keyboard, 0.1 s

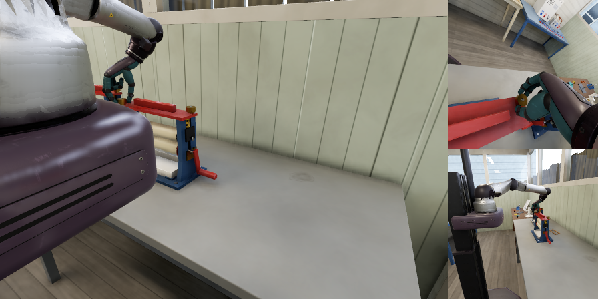R -334 168 780, 0 100 0, -93 0 -37, 25, tips 14 26 125, 24 66 125, 6 66 126, -10 41 66, -22 39 60. Base. Camera 397, 1 40 92, 100 -2 0

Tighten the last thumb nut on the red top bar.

> x7 thumb 0 12 -2 index -1 -6 -1 middle 0 -7 -1 ring 0 0 -2 little 1 0 -2
